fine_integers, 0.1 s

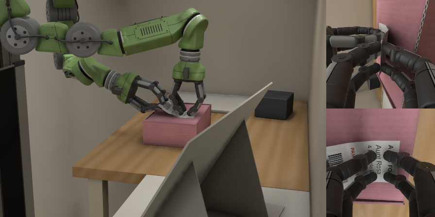R 562 -23 87, -5 1 -100, 100 1 -5, 9, tips 18 -13 146, 18 12 145, -18 12 145, -18 -14 146. L 484 -24 107, 94 1 -34, -34 0 -94, 0, tips 18 8 146, 18 -6 147, -18 -7 146, -18 7 147. Base. Camera 867 -1422 464, -25 93 -25, 97 26 0
56168,-2335,8702,-21790,-22113,424,870,1834,-1286,14572,1842,1184,14543,-1842,1168,14518,-1842,-1377,14597,48417,-2437,10654,-14625,14552,-10209,0,1783,831,14611,1842,-561,14667,-1842,-702,14625,-1842,722,14694,0,0,0

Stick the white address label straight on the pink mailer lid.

55771,-2400,7355,-21729,-22079,695,2390,1834,-2086,14872,1842,1849,14835,-1842,2019,14918,-1842,-1762,14744,48693,-2503,10943,-14931,14836,-9962,102,1781,1025,14609,1842,-754,14664,-1842,-896,14624,-1842,916,14692,-10,-1,-1
